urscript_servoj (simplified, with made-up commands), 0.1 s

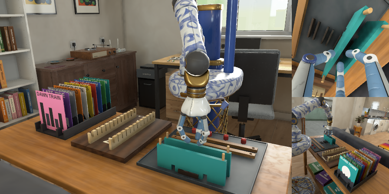R joints -14 54 17 79 -18 49 35, 571 226 117, 1 1 -100, 100 1 1, 29, tips 0 -23 147, 19 12 146, -19 11 147. Torso joints 541. Base. Camera 1284 512 502, -79 -53 -30, -54 84 -4
servoj([-0.2357, 0.9449, 0.2923, 1.3720, -0.3101, 0.8611, 0.6077])
rq_move(203)
set_thumb([0.000, -0.023, 0.147])
set_index([0.019, 0.012, 0.146])
set_middle([-0.019, 0.011, 0.147])
set_torso([0.541])
set_base([0.000, 0.000, 0.0000])

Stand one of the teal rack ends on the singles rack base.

servoj([-0.2404, 0.9758, 0.2862, 1.3644, -0.3170, 0.8386, 0.6030])
rq_move(202)
set_thumb([0.000, -0.022, 0.147])
set_middle([-0.019, 0.012, 0.146])
